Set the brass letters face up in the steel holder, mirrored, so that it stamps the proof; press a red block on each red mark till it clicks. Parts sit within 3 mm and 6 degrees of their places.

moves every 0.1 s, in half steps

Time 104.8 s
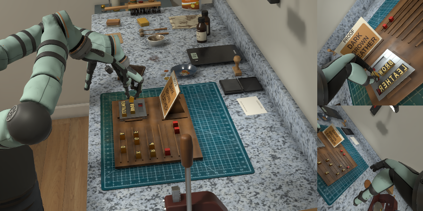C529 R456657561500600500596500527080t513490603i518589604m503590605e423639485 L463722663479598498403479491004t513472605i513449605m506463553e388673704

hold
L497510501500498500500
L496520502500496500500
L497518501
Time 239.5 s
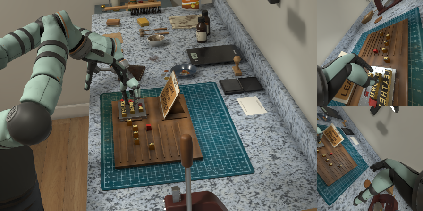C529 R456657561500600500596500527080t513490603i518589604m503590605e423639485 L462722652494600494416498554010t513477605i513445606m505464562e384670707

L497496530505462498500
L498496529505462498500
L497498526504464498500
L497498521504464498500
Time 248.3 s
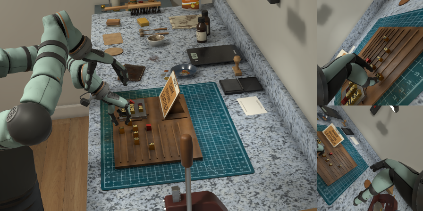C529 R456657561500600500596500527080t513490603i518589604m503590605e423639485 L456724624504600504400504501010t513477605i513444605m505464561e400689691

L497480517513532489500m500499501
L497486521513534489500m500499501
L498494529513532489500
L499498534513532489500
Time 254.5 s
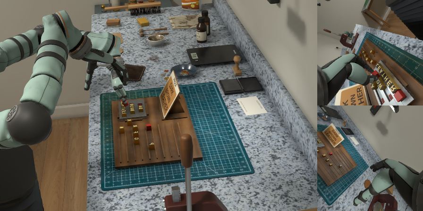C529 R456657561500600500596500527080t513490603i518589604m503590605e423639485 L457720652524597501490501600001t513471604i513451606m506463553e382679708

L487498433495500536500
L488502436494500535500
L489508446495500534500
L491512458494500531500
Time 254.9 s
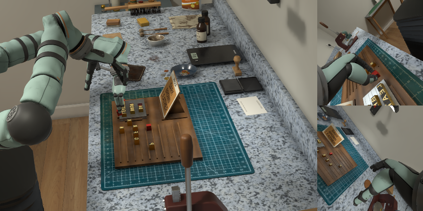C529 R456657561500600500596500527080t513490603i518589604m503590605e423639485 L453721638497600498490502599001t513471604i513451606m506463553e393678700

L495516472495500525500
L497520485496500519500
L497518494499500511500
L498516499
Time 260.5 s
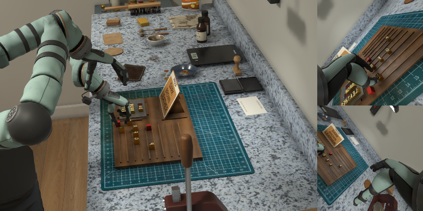C529 R456657561500600500596500527080t513490603i518589604m503590605e424640485 L455724623500600500400500490010t513477605i513445605m505464562e403658687

L497528501500492500500
L497524501
L499512502
L497504501
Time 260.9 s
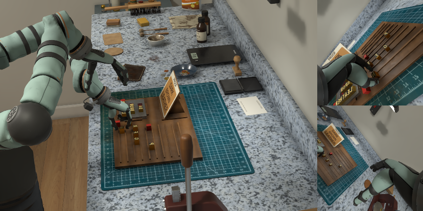C529 R456657561500600500596500527080t513490603i518589604m503590605e424640485 L456729623500600500401500487013t512479605i513443605m505464563e404661686

hold
hold
hold
Lt500496500i500503500
Lt500493500i500505500
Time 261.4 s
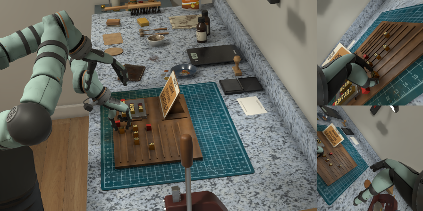C529 R456657561500600500596500527080t513490603i518589604m503590605e423640485 L455729623500600500401500487012t512478605i513443605m505464563e404661686

hold
Lt500494500i500505500
Lt500499500i500505500
Lt500497499i500503499
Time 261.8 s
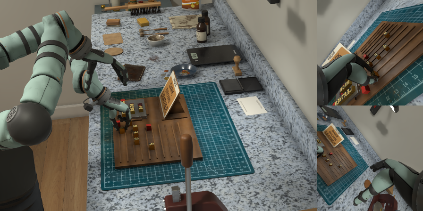C529 R456657561500600500596500527080t513490603i518589604m503590605e424640485 L455729623500600500401500487005t512473605i513447606m505464563e404661686

Lt501491497i501507497m500500498
Lt502485495i502511496m500500497
L497494501t501485495i502512496
L497482501m500500497
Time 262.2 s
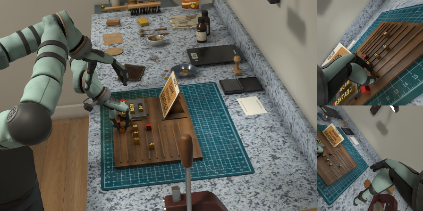C529 R456657561500600500596500527080t513490603i518589604m503590605e424640485 L455729623500600500401500487003t513472604i513448605m505463560e404661686

L499468502i502513496m500500497
L500462509501500503500
L501464523500500504500m500500497
L507476548498502508500
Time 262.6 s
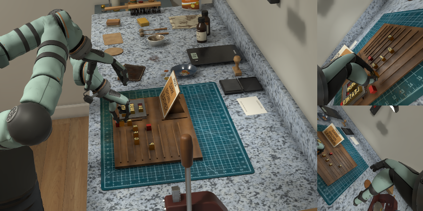C529 R456657561500600500596500527080t513490603i518589604m503590605e423640485 L456722626498600500401498487003t512472604i513448605m505463557e402657688

L511488570499502511500
L512494580500502512500i502513495m500500498
L511496578498502512500
L512496576498502512500
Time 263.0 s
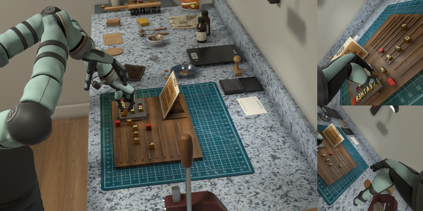C529 R456657561500600500596500527080t513490603i518589604m503590605e423640485 L459721642489599499401489489003t512472604i513449605m505463555e394657696

L512498576500502512500t502486496m500499498
L511500578500502512500
L510500575499502511500
L509500558
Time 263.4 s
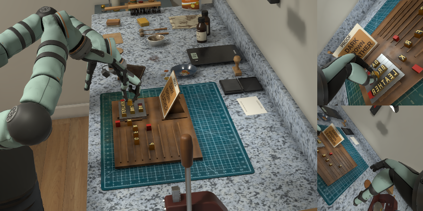C529 R456657561500600500596500527080t513490603i518589604m503590605e423640485 L462722658480598498402480491004t512472605i513448605m505462553e389659702

L504500537
L499498518
hold
hold
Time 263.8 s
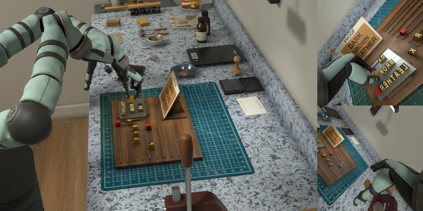C529 R456657561500600500596500527080t513490603i518589604m503590605e423640485 L462722664480598498403479491004t512472605i513448605m505462553e387660703

hold
L497510498500496500500
L497522498501492498500e507504495
L497520498501494498500
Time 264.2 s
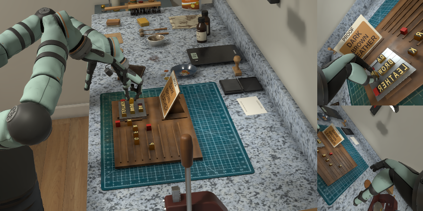C529 R456657561500600500596500527080t513490603i518589604m503590605e423639485 L462725663480598498403480488004t512472605i513448605m505462553e388661703

L499510497
L501504498
L503500499
L498500499501498489500
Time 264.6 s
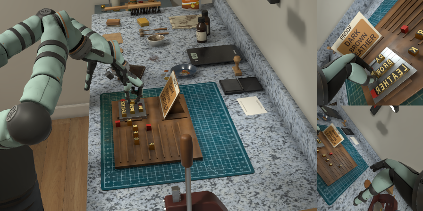C529 R456657561500600500596500527080t513490603i518589604m503590605e423639485 L463727663480598498403480487004t512472605i513449605m505462553e389661702

L492502498503498479500
L490506497503500474500
L490508497501502473500
L492504498501500482500
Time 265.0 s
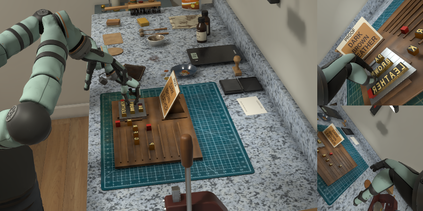C529 R456657561500600500596500527080t513490603i518589604m503590605e423639485 L462728662498600499401498487004t512472605i513449605m505462553e384663706

L497498498
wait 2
Lt501493498i501506498
Lt501500500i500501500
Lt500501500i500499500
Lt500502500i500499500
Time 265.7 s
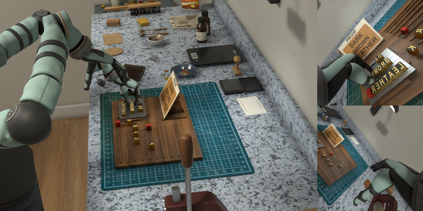C529 R456657561500600500596500527080t513490603i518589604m503590605e423639485 L462728662501600499401501486006t512474605i513447605m505462553e383664706

Lt500502500i500498500
Lt500503500i500497500
hold
Lt500503500i500500499
Lt501504500i500502500
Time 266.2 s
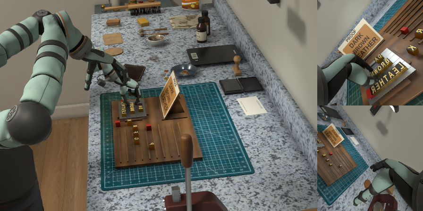C529 R456657561500600500596500527080t513490603i518589604m503590605e423639485 L462728662501600499401500486008t512474605i513445605m505462553e384664706

hold
L497492501
L496482500t501505501
L497474494
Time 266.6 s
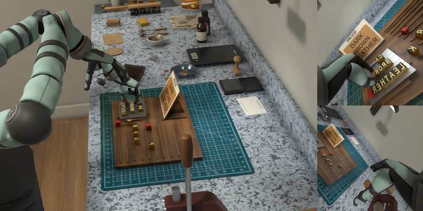C529 R456657561500600500596500527080t513490603i518589604m503590605e423639485 L462727662501600500401500486010t513477605i513446605m505462553e383663707

L500472484500502500500t500501500
L504478465m500500502
L507488439500502500500i500499500
L509492427t500499500m500501506
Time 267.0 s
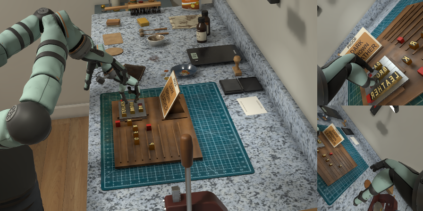C529 R455657561500600500596500527080t513490603i518589604m503590605e423639485 L463723655501600499401500487011t513478605i513446605m505462554e387661703

L508496429500502500500i500499500m500501503
L508496433m500501506
L507496435500502500500e543494457
L506500432500502500500m500500504
